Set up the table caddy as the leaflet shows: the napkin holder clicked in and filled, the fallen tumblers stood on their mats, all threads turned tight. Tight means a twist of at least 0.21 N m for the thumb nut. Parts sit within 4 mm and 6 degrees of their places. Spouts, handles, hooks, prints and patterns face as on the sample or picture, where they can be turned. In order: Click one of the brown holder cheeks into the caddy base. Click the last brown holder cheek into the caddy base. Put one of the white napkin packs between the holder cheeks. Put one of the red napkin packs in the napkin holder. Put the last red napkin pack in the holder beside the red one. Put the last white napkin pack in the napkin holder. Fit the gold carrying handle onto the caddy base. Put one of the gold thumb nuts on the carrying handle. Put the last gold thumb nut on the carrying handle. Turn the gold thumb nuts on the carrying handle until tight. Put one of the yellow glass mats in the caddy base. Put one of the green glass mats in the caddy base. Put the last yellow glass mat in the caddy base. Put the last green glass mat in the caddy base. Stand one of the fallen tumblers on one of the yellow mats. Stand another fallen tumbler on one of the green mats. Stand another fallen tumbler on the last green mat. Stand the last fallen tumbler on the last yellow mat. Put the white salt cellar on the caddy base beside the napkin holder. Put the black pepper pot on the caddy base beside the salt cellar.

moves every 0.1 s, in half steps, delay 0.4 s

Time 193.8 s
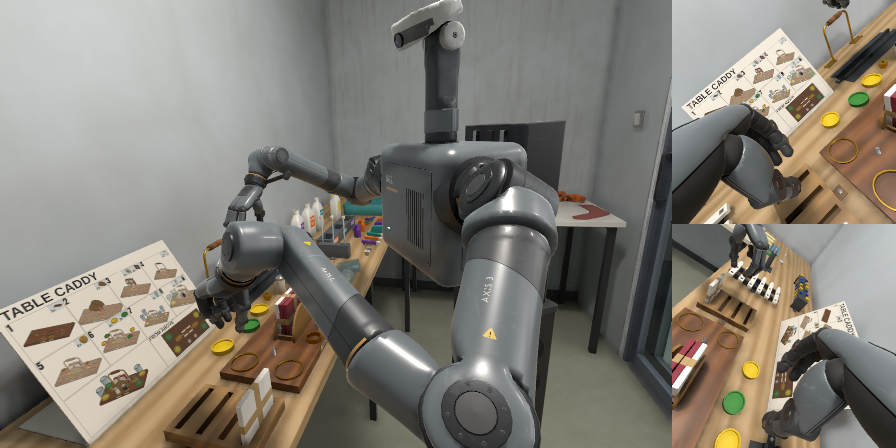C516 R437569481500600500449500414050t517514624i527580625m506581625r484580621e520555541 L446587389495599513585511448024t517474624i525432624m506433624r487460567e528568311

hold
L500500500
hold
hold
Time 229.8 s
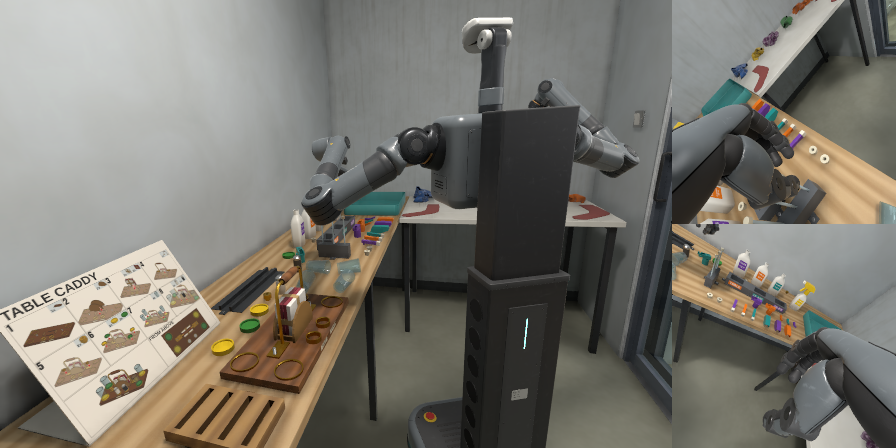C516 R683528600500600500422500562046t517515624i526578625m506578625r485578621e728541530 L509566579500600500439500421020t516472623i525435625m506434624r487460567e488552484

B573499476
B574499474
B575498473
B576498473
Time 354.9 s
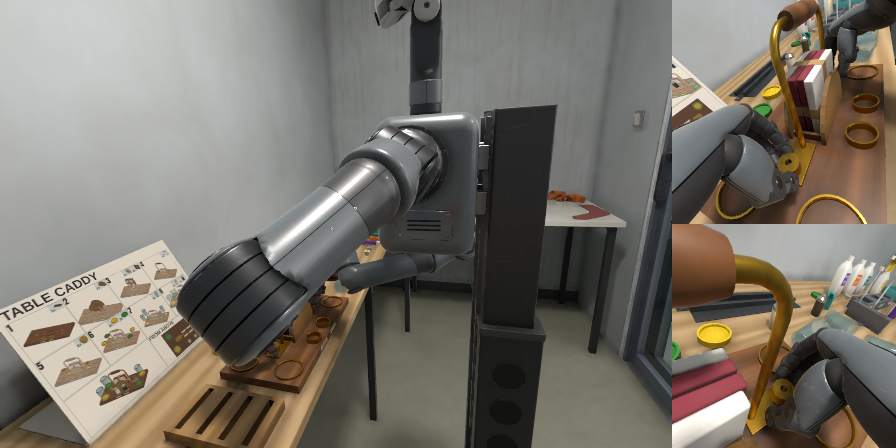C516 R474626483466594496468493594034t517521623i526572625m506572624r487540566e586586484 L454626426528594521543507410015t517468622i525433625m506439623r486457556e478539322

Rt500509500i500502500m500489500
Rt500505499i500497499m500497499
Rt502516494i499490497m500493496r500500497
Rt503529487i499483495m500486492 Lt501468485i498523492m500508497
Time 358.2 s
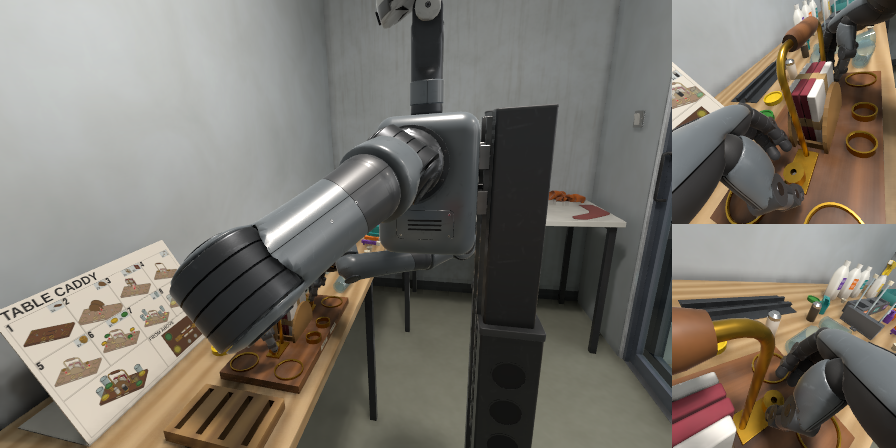C516 R474620484468595497473494596034t516521624i526572625m506572624r487540566e584586483 L454620427527594519542506410041t516482623i526424625m506424625r487460566e477536321

R508458586494474473500e467500551 L412514548489518520500e450510573
R509456588491470477500 L420524545493518522500e459512572
R511456590492468481500 L438526540496514519500
R512456589493466486500 L460522530499510516500
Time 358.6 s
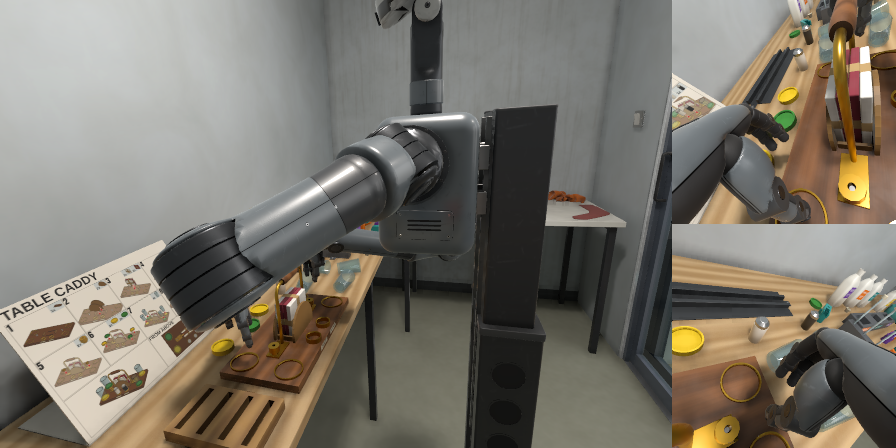C516 R476611499492599492461504592034t517522623i526572625m506572624r487540567e577588487 L435618434516599505534499406074t516498623i528407625m506408625r487460567e468536330

R513456586493464493500 L480512516
R512456581494462499500
R513460576497462502500 L501500497501500502500
R514462573499464506500 L502500499
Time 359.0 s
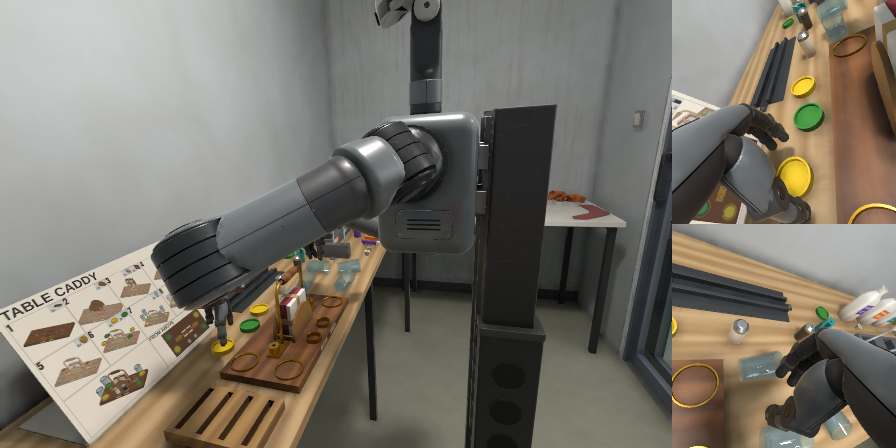C516 R479602518510598486443517580034t517522623i526572625m506572624r487540567e571587498 L420622443503600499523499403075t516499623i528407625m506407625r487460567e459538345

R511466570501464509500
R511468565502464511500
R511470563505464511500
R512470560506464513500
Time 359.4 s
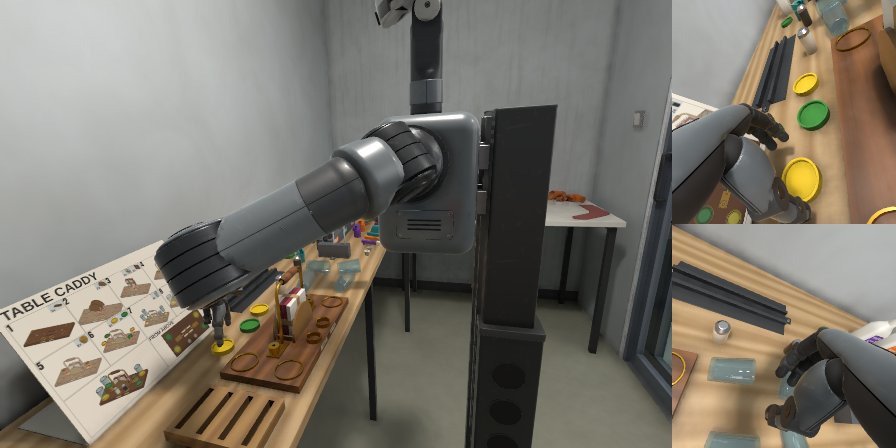C516 R482593535515598486423521561034t517522623i526572625m506572624r487540567e570584508 L418623444500600499521499402075t516499623i528407625m506407625r487460567e458540348

R511472555507464514500
R511474551507466514500
R511476544509472513500
R508482536508478512500
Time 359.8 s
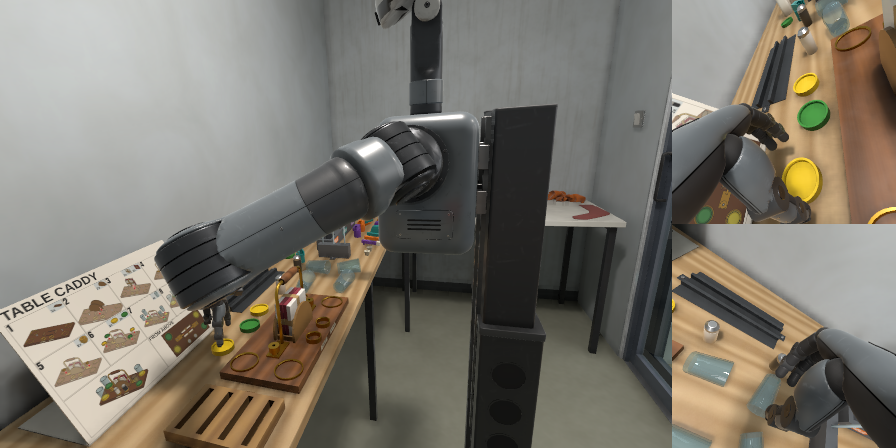C516 R484586550511599491409513538034t517522623i526572625m506572624r487540567e572580515 L418623444500600500521500402075t516499623i528407625m506407625r487460567e459540348

R504490519505488507500
hold
hold
R499500498500500500500
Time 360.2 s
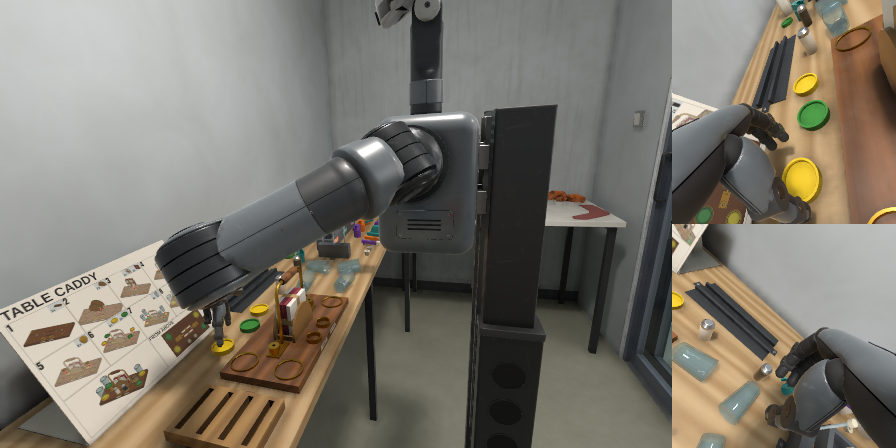C516 R486580560502600499401502516034t517522623i526572625m506572624r487540567e574577519 L418623444500600500521500402075t516499623i528407625m506407625r487460567e459540348

hold
hold
hold
L502498499
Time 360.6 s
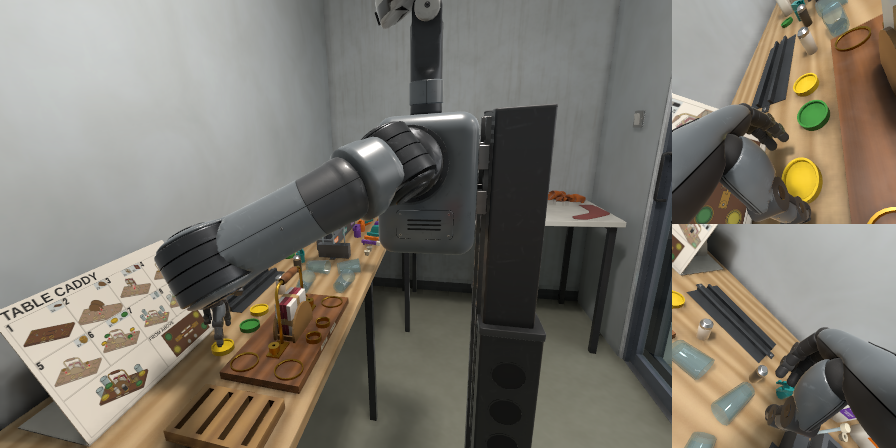C516 R487579562500600500401500513034t517522623i526572625m506572624r487540567e575577520 L418623444500600500521500402075t516499623i528407625m506407625r487460567e459540348

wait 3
L498512497
L494524492
L495530493
L499530498
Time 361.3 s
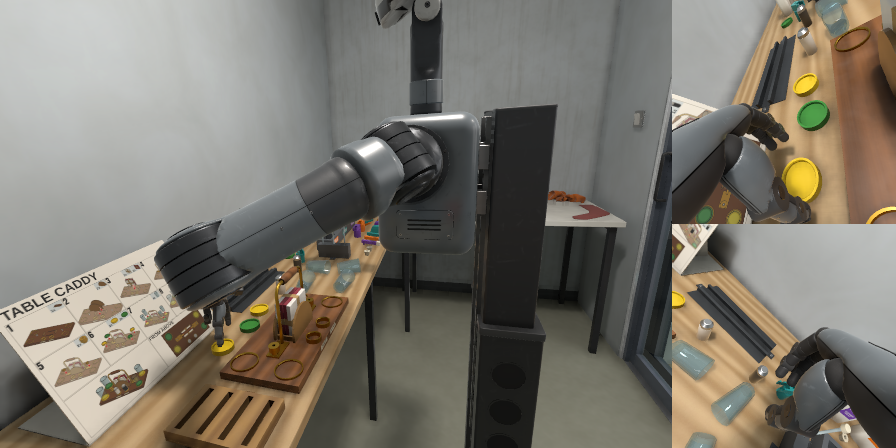C516 R486579562500600500401500513034t517522623i526572625m506572624r487540567e575577520 L418623444500600500521500402075t516499623i528407625m506407625r487460567e459540348

L502530499
L502528499
L501516502
L500504500
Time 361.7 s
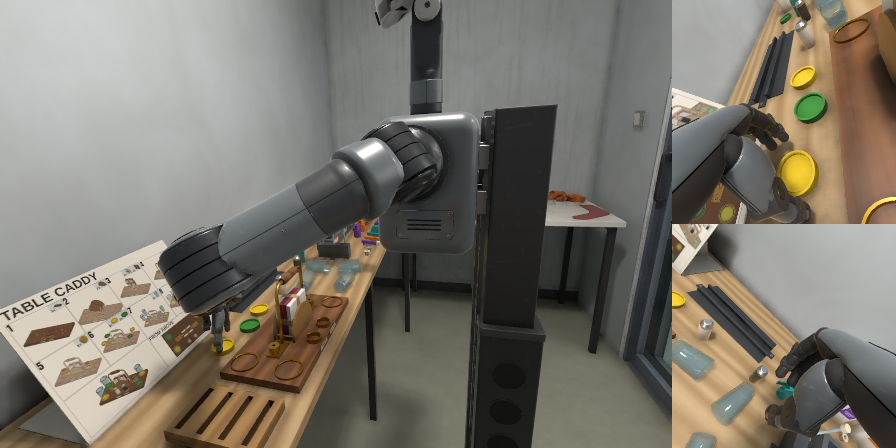C516 R486579562500600500401500513034t517522623i526572625m506572624r487540567e575577520 L417628443500600500522500402075t516499623i528407625m506407625r487460567e459541348

hold
Lt501496501i500501500m500502500
L500500500t501494501i500503500m500505500
Lt500495500i500503500
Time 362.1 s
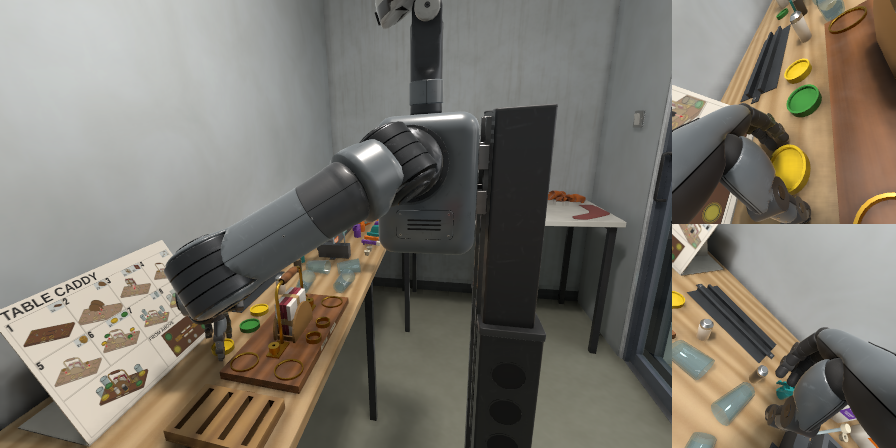C516 R486579562500600500401500513034t517522623i526572625m506572624r487540567e575577520 L417633443500600500521499402075t516499623i528407625m506407625r487460567e459544350

Li500503500m500505500
Lt500498500i500503500m500505500
Lt500497500i500503500m500505500
Lt500496500i500504500m500505500
Lm500505500
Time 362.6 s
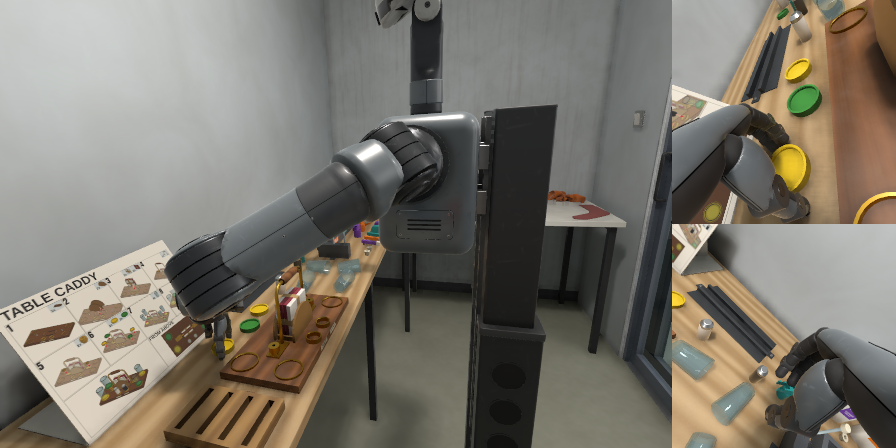C516 R487579562500600500401500513034t517522623i526572625m506572624r487540567e575577520 L417633443500600500521500402067t517494624i528410625m506411625r487460567e459544350

Lt500497500i500504500m500505500
Lt500496500i500504500m500506500
Lt500501500i500504500m500500499
Li500504500
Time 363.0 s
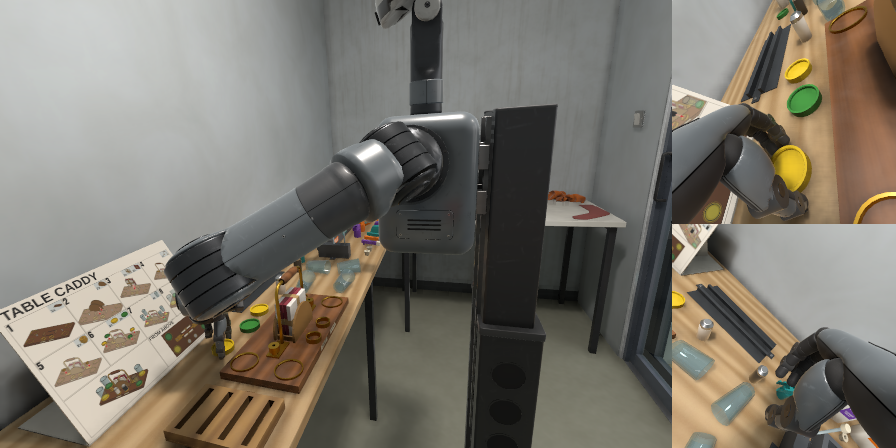C516 R487579562500600500401500513034t517522623i526572625m506572624r487540567e575577520 L417633443500600500521500402059t517491624i527413625m506417625r487460567e459544350

Li500505500
Li500505500
Li500502500
Lt500495500m500501501
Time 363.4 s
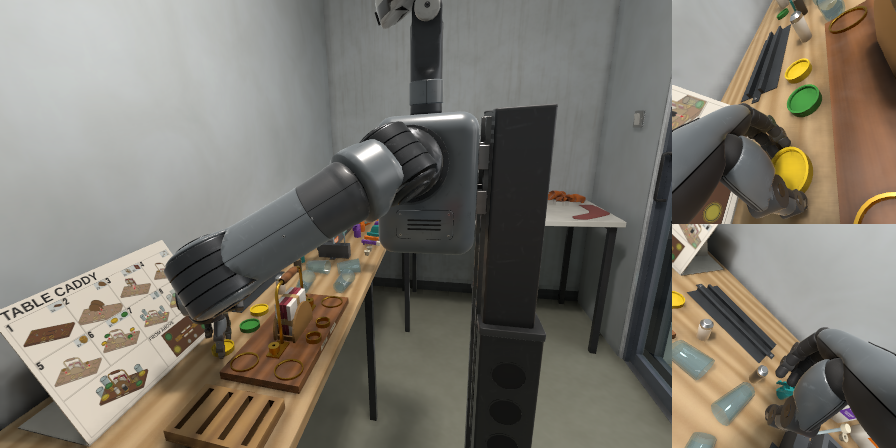C516 R486579562500600500401500513034t517522623i526572625m506572624r487540567e575577520 L417633443500600500521500402054t517490624i527418625m506420625r487460567e459544350

Lt501490500i500502500m500503500r500500497
Lt501488499i500504499m500505499
Li500505499r500500497
Lt500489499i499508499m500506499r500500497
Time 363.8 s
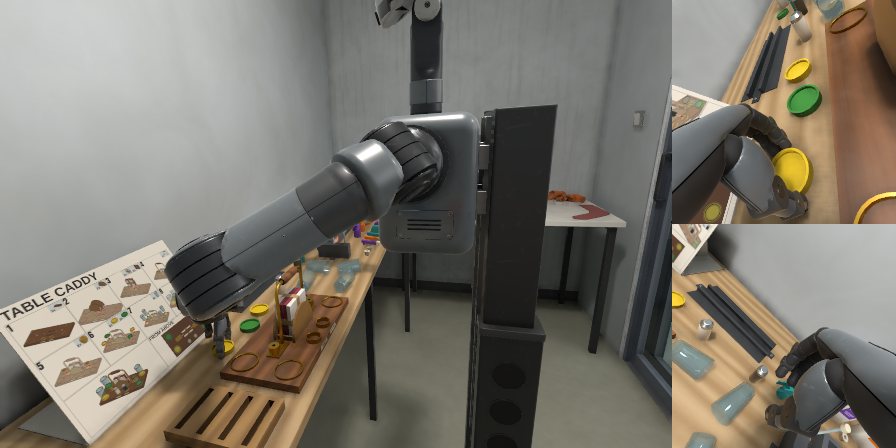C516 R486579562500600500401500513034t517522623i526572625m506572624r487540567e575577520 L417633443500600500521500402054t517492624i526422625m506420624r487460567e459544350

Lr500500497
Lr500500497
Lt501489499r500500497
L500496500
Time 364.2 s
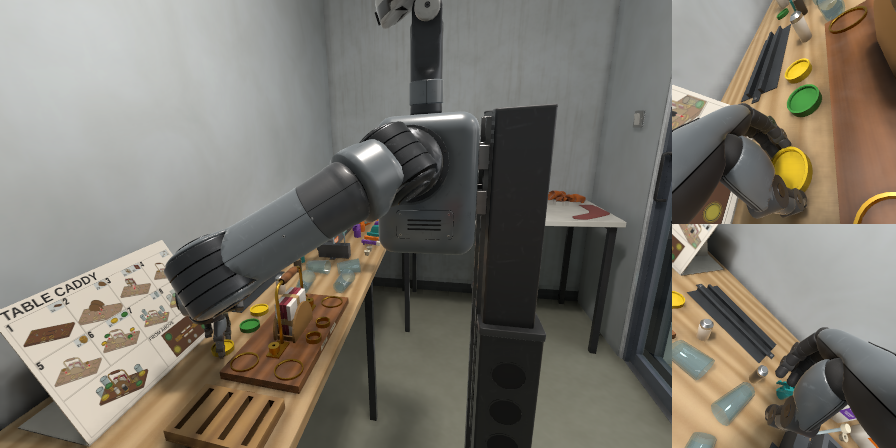C516 R486579562500600500401500513034t517522623i526572625m506572624r487540567e575577520 L417633443500600500521500402050t517488624i526421625m506421624r487460563e459544350

L500482500i500506499r500499497
L499462498
L497442495504504499500
L499432488511508498500r500499499
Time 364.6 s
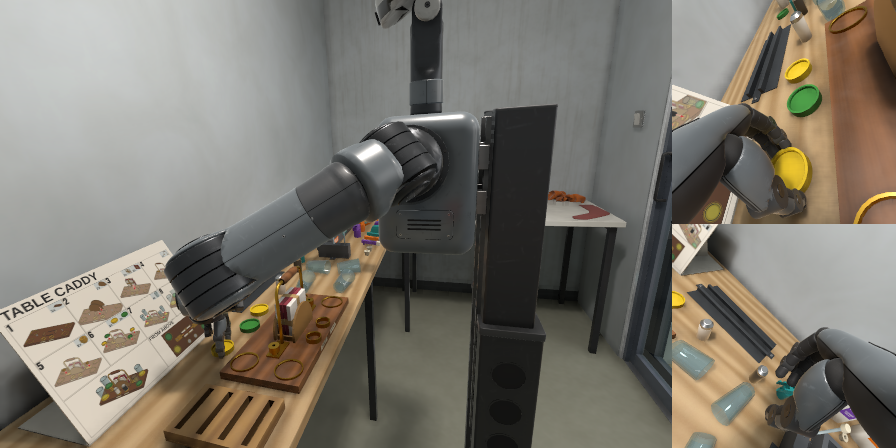C516 R487579562500600500401500513034t517522623i526572625m506572624r487540567e575577520 L417633443500600500521500402050t516489624i526422625m506421624r487460560e459544350

L517430471513516498500
L539434454512524499500
R502498499 L558448443507530500500
L571464437504534499500e529460444
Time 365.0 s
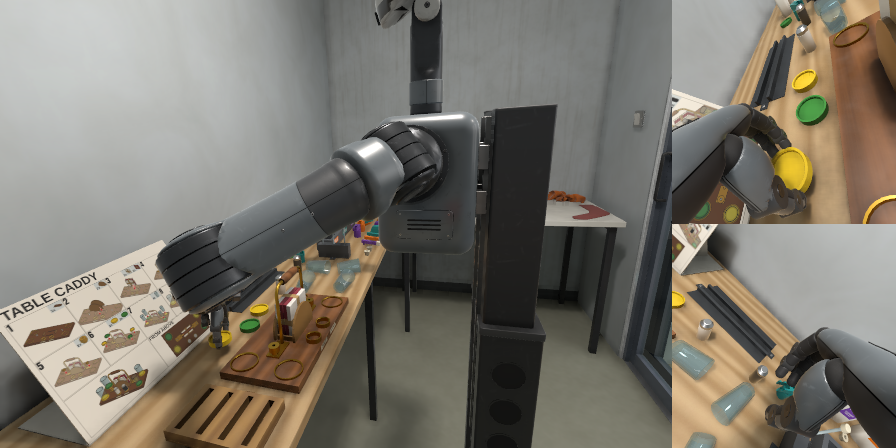C516 R486580562500600500401500513034t517522623i526572625m506572624r487540567e575577520 L417623442500600502520502402050t516489624i526422625m506421624r487459557e459541347

L576480438500536500500e531466450
L577492442497538499500e529472458
L579502449496538501500
L579510453494538502500
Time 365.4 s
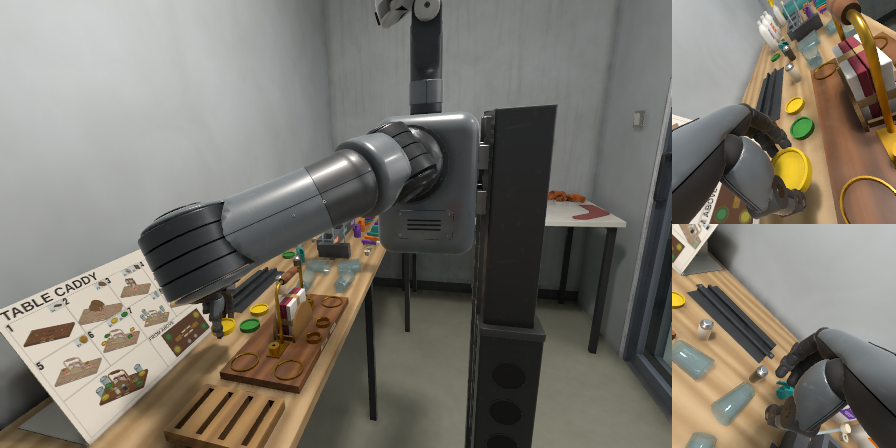C516 R487579562500600500401500513034t517522623i526572625m506572624r487540567e575577520 L426611433501600509502509400050t516489624i526422625m506421624r487458557e463531335

L585518461494538502500
L588522469494536502500
L591526477492534503500
L586530484492530503500
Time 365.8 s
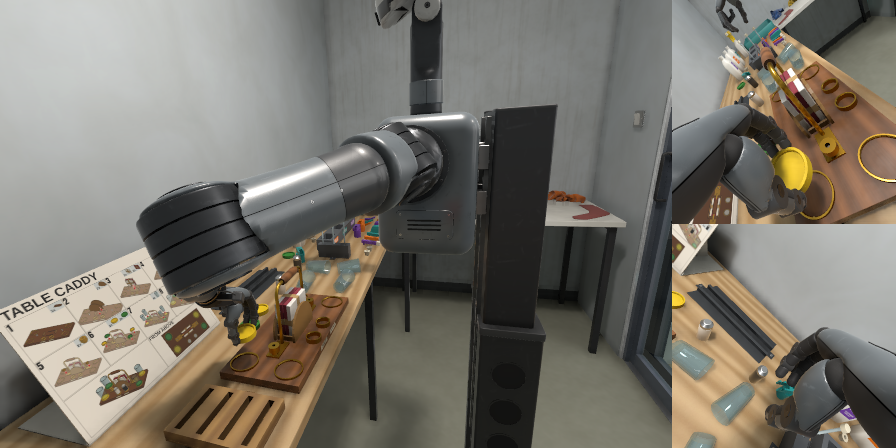C516 R487579562500600500401500513034t517522623i526572625m506572624r487540567e575577520 L440609422502600507478507403050t516489624i526422625m506421624r487458557e469525326

L558534492496520501500
L525536497
L506524501
L501508502
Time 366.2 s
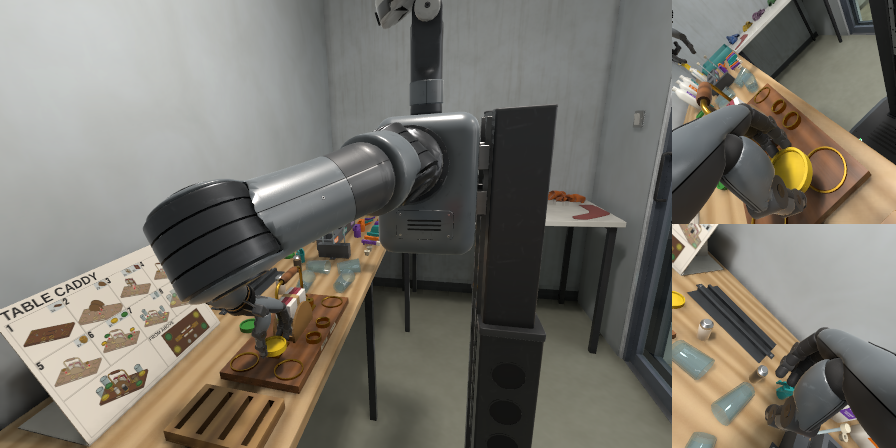C516 R487579562500600500401500513034t517522623i526572625m506572624r487540567e575577520 L461615414500600501451501413050t516489624i526422625m506421624r487458557e473524322

L500500500
hold
L499502498t502489499r500499500
L499510498e497500502
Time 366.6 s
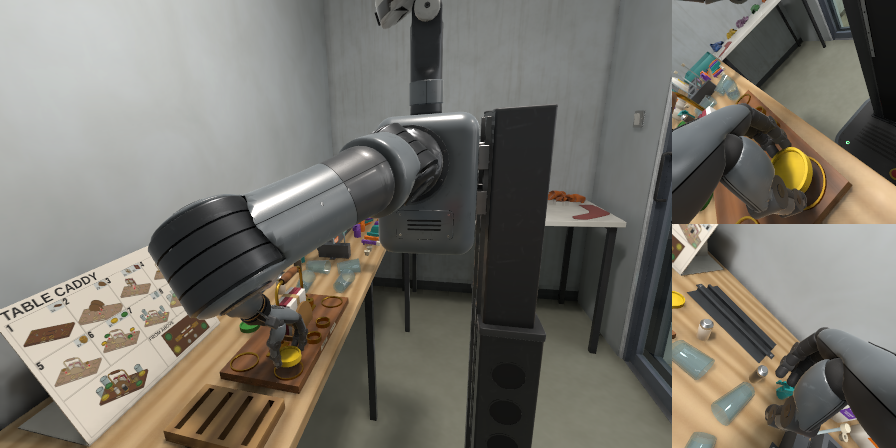C516 R487579562500600500401500513034t517522623i526572625m506572624r487540567e575577520 L467621414500600500445500416050t516489624i526422625m506421624r487458557e473528322

L499518498e495504506
R500500500 L498522497
L498522497
L500518500
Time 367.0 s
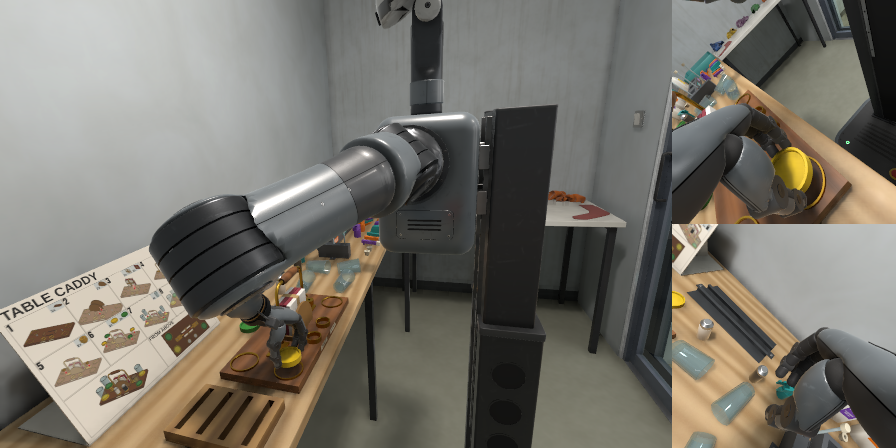C516 R487579562500600500401500513034t517522623i526572625m506572624r487540567e575577520 L467621414500600500446500416050t517489624i526422625m506421624r486458557e473528322

L500514500
hold
hold
hold
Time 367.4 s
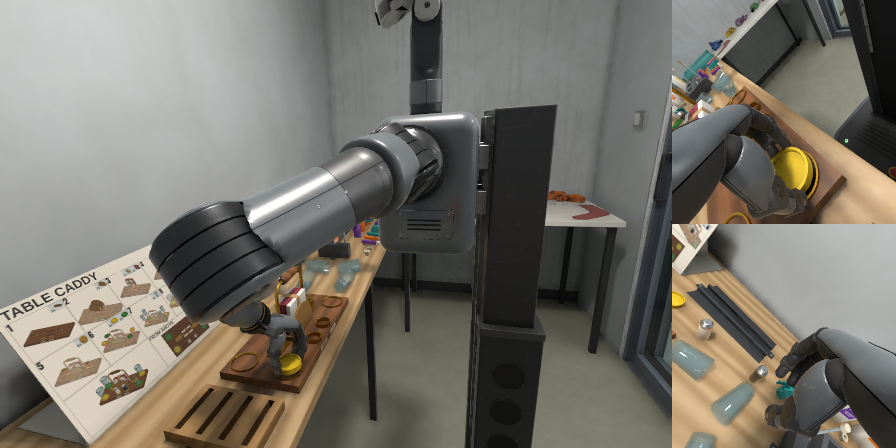C516 R487579562500600500401500513034t517522623i526572625m506572624r487540567e575577520 L466626413500600500446500416050t517489624i526422625m506421624r486457557e472530324

Lt500494500i500503500m500503500
Lt500501500i500501500m500501500
L500500500i500499500m500499500
Lt500501500i500498500m500498500
Lt500501500i500497500m500497500
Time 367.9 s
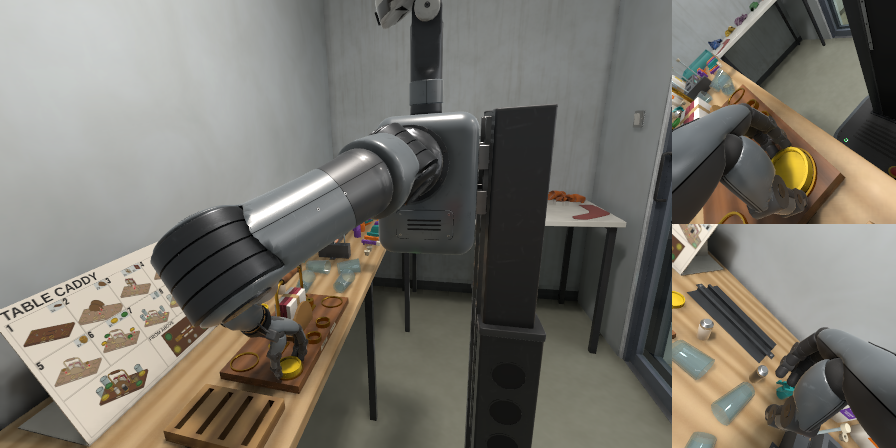C516 R487579562500600500401500513034t517522623i526572625m506572624r487540567e575577520 L466627413500600500446500416050t517489624i526422625m506421624r486457557e472531324

Lt500502500i500497500m500497500
Lt500507500i501491500m500491500r500501504
Li501490500m500491500r500501505
Lr500501505
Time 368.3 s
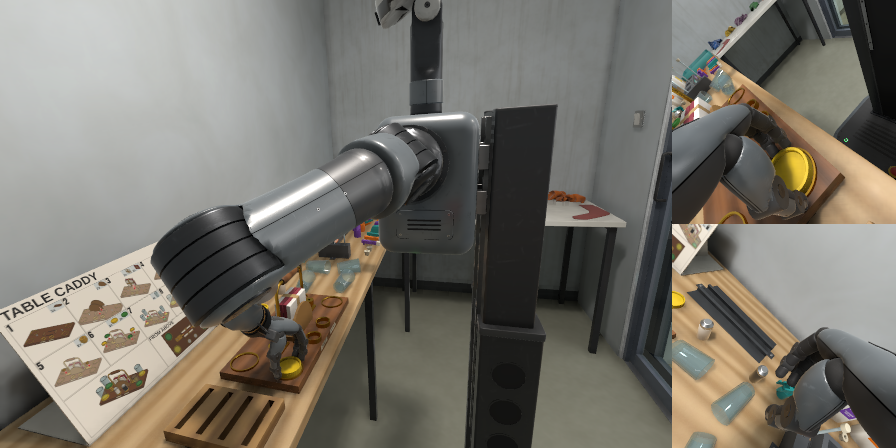C516 R487579562500600500401500513034t517522623i526572625m506572624r487540567e575577520 L466627413500600500446500416054t517491624i527420625m506420625r486457557e472531324

Lr500501505
L500492500r500501505
L500474500r500501504
L489456498497500499500t500502500i500498500m500497500
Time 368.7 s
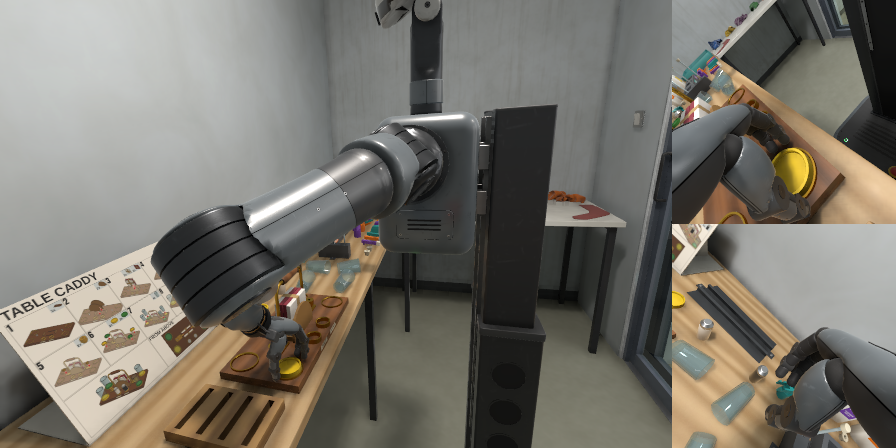C516 R487579562500600500401500513034t517522623i526572625m506572624r487540567e575577520 L466627413500600500446500416069t517497624i527411625m506411625r487458561e472531324

L472442495493498497500
L450442498489498495500m500498500
L427452504485494493500
L414466516481492494500
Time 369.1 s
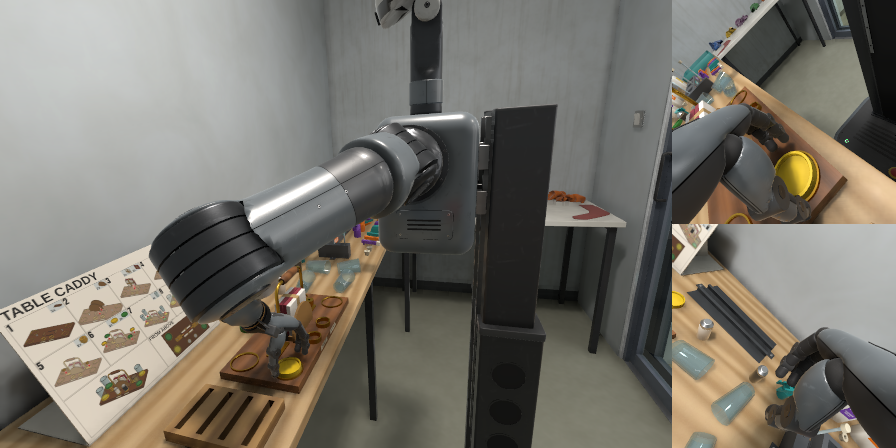C516 R487579562500600500401500513034t517522623i526572625m506572624r487540567e575577520 L466623413500600500446500416072t517498624i528409625m506409625r487459566e473529323

L411482529478488500500e452504554
L413492547478484507500
L420498564482482512500
L432500578487480516500
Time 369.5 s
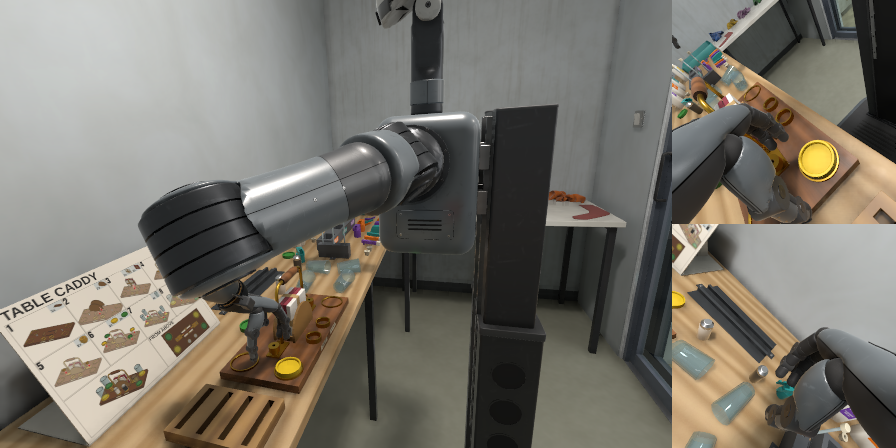C516 R487579562500600500401500513034t517522623i526572625m506572624r487540567e575577520 L454612413504600491448495414076t517500624i528407625m506407625r487460567e470525325

L443502587492478517500
L454502592501478516500
L463506595507480514500e478516564
L473512596512480511500
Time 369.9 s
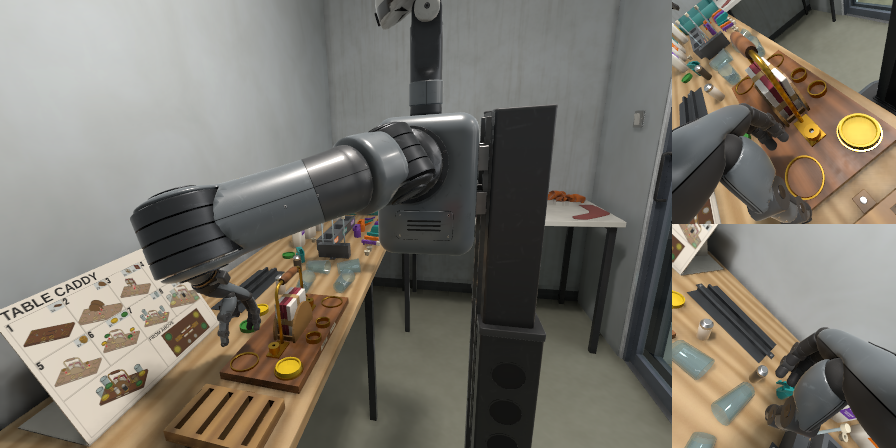C516 R487579562500600500401500513034t517522623i526572625m506572624r487540567e575577520 L436610424501597477459480411076t517500624i528407625m506407625r487460567e460527338

L484520593516478506500
L497532587521478503500
L509542581526480499500
L520544564525484495500
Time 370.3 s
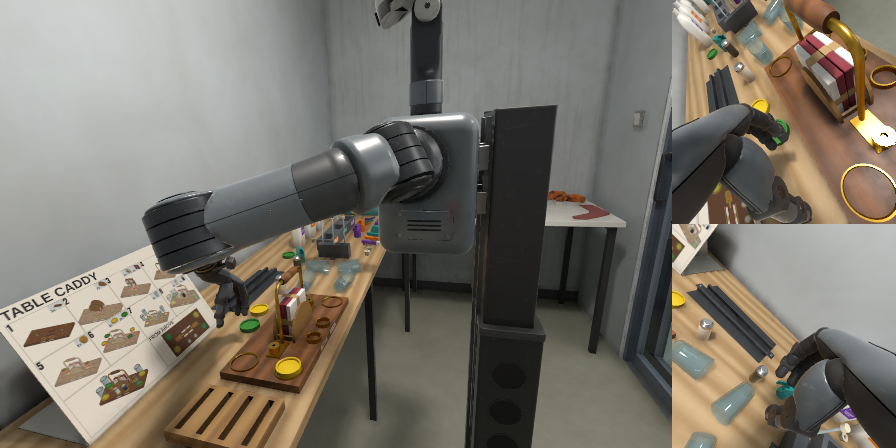C516 R487579562500600500401500513034t517522623i526572625m506572624r487540567e575577520 L426611444495597478476477406076t517500624i528407625m506407625r487460567e454531353

L522538546521488495500
L518528526515492497500
L511514512
hold
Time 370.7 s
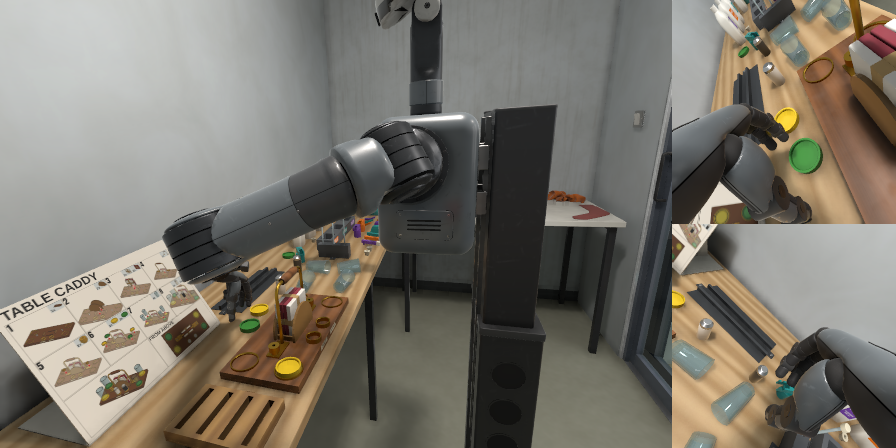C516 R487580562500600500401500513034t517522623i526572625m506572624r487540567e575577520 L426618462498600492491491401076t517500624i528407625m506407625r487460567e453539363

hold
hold
L499514498
L499528498
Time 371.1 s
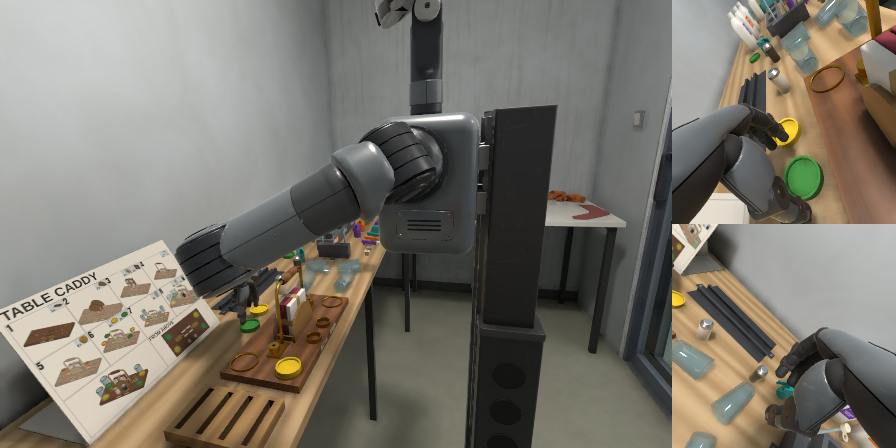C516 R487579562500600500401500513034t517522623i526572625m506572624r487540567e575577520 L429623467500600500496500400076t517500624i528407625m506407625r487460567e455545365

L500534500
L501532502
L500530500e502508511
L500526500
L500514500
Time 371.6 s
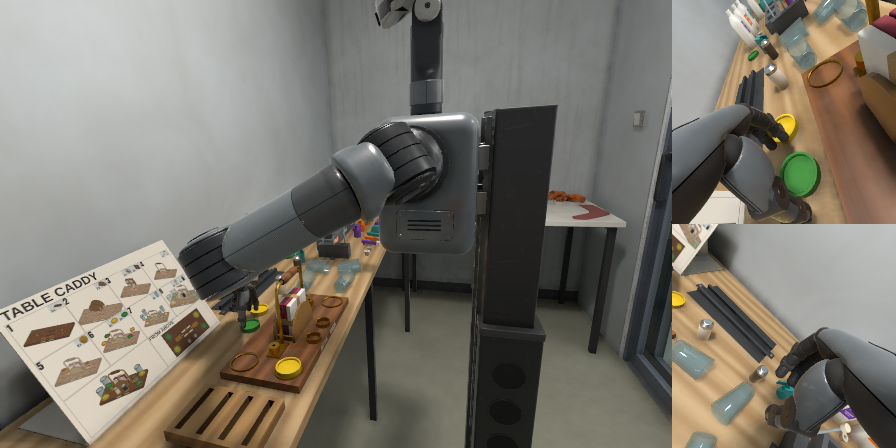C516 R487579562500600500401500513034t517522623i526572625m506572624r487540567e575577520 L429627467500600500495500400076t517500624i528407625m506407625r487460567e456547366

hold
hold
Lt500497500i500502500m500503500
Lt500495500i500505500m500505500
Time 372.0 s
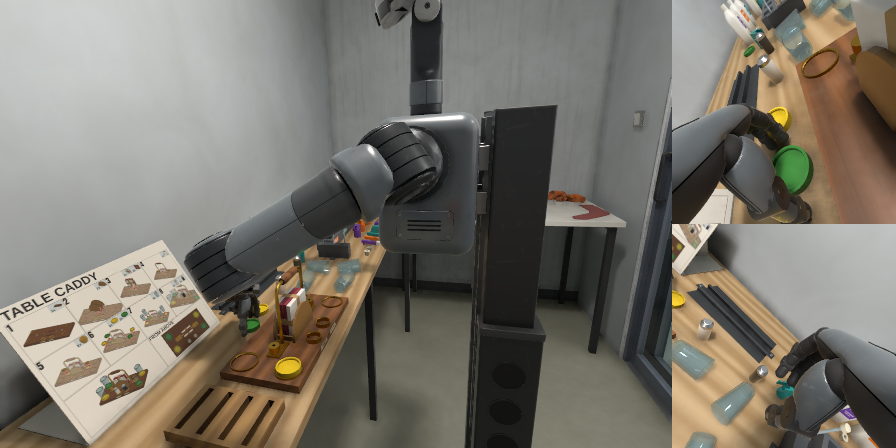C516 R487579562500600500401500513034t517522623i526572625m506572624r487540567e575577520 L429633467500600500495500400076t517500624i528407625m506407625r487460567e457549368

Lt500495500m500505500
Lt500495500i500505500m500505500
Lt500495500i500505500m500505500
Lt500495500i500505500m500505500
Lt500495500i500505500m500505500
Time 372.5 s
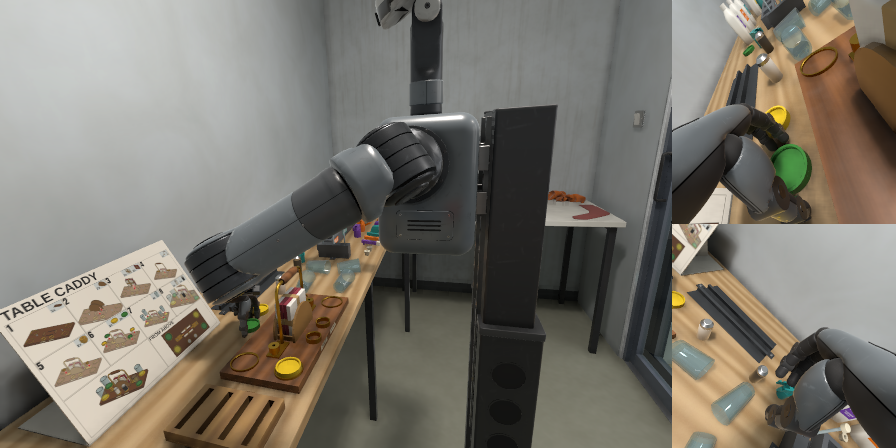C516 R487579562500600500401500513034t517522623i526572625m506572624r487540567e575577520 L429633467500600500495500400071t517497624i528409625m506409625r487460567e457549368

Lt500495500i500505500m500505500
Lt500496500i500505500m500505500
Lt500501500i500505500m500502500
Lt500497500i500501500
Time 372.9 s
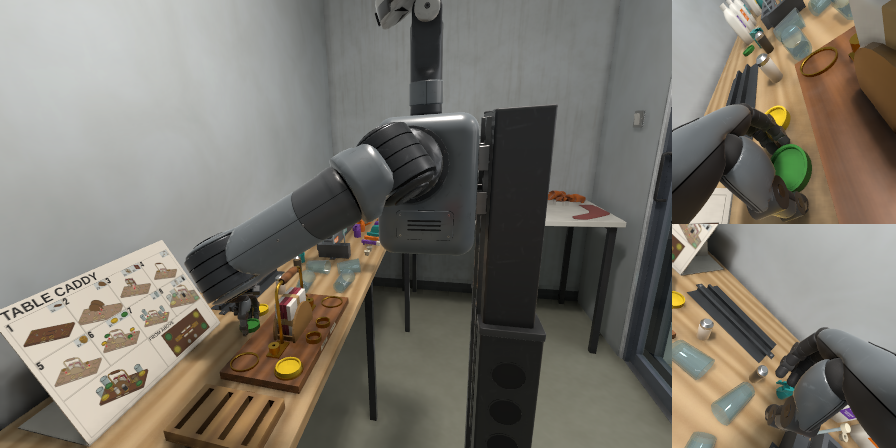C516 R487579562500600500401500513034t517522623i526572625m506572624r487540567e575577520 L429633467500600500495500400059t517491624i527416625m506416625r487460567e457549368

Lt500492499i500501499m500502499r500500498
Lt501487499i500503500m500504499r500500497
Lt501489499i500504500
Lt501489499i500506500m500507499r500500497
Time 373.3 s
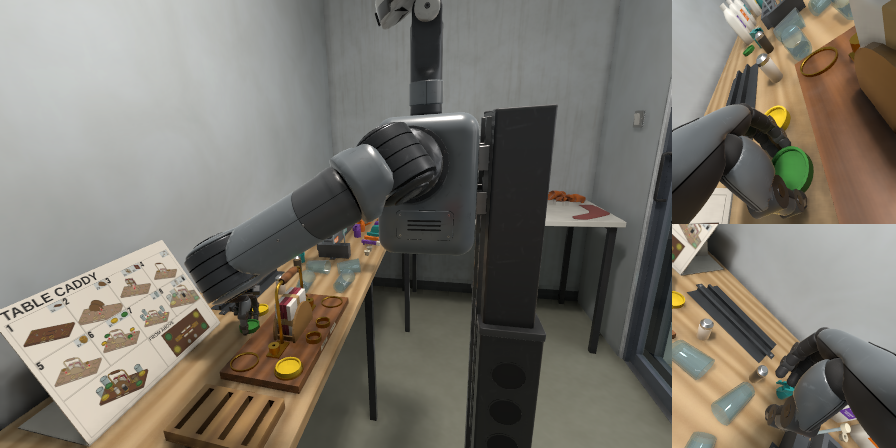C516 R487579562500600500401500513034t517522623i526572625m506572624r487540567e575577520 L429633467500600500495500400053t517490624i527420625m506420625r487460567e457549368

Li499507499r500500497
Lr500500497
L500496500m500506499r500500497
L500480500
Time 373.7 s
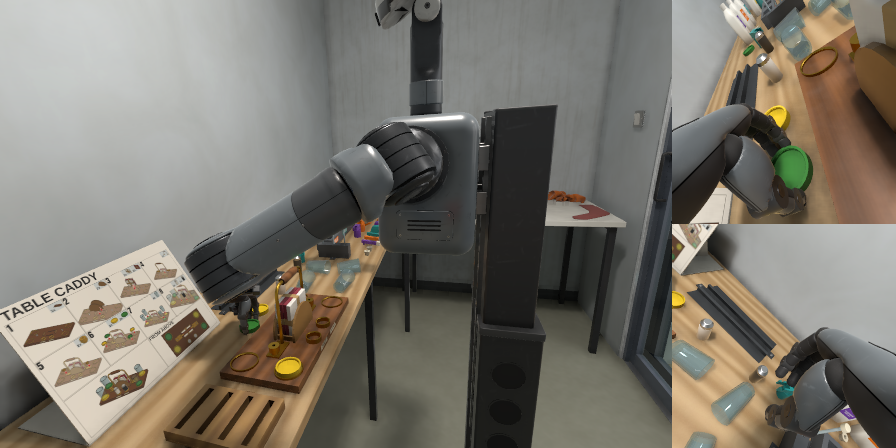C516 R487579562500600500401500513034t517522623i526572625m506572624r487540567e575577520 L429633467500600500495500400051t517487623i527420625m506420625r487460564e457549368

L501462497i500505500r500499497
L501448477504502495500
L505444451508504490500
L512448422509504489500r500499499
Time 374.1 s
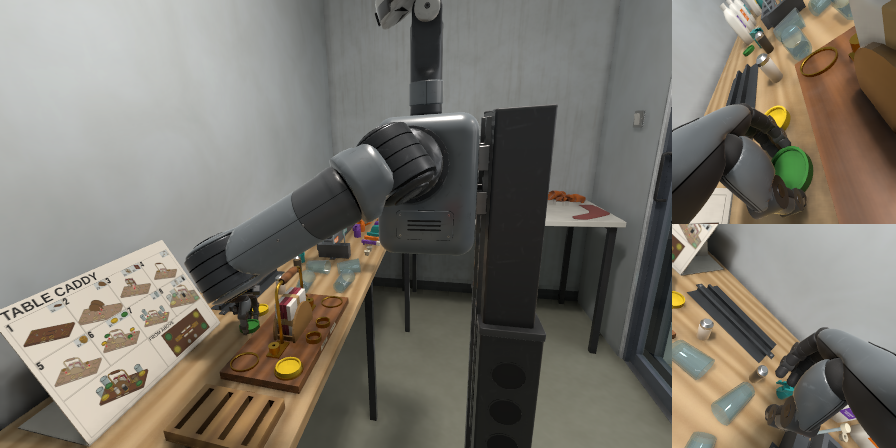C516 R487579562500600500401500513034t517522623i526572625m506572624r487540567e575577520 L429633467500600500495500400050t517488623i527421625m506420625r487459560e457549368

L519458404509502489500
L522468398507500493500e528466403
L524478401506498498500e534462409
L523486409501498502500
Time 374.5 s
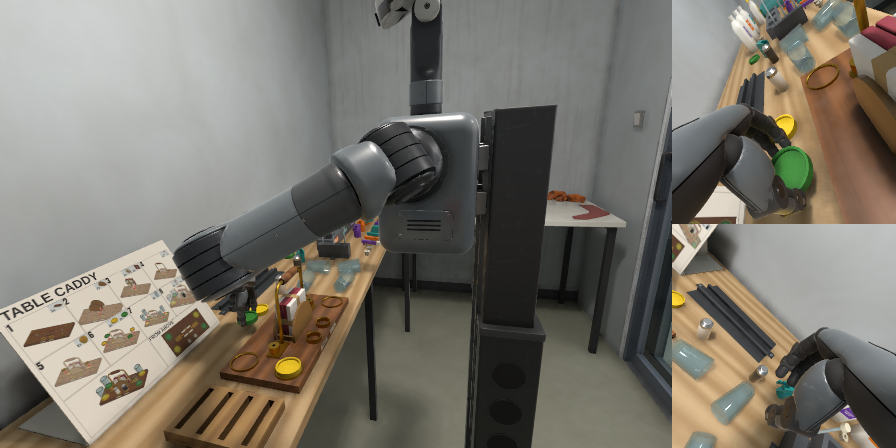C516 R487580562500600500401500513034t517522623i526572625m506572624r487540567e575577520 L429623463503600502494503400050t517488623i527420625m506420625r487459557e456544360

L517494415495498506500
L513502421490498510500
L514514425487500509500
L510526452489502505500
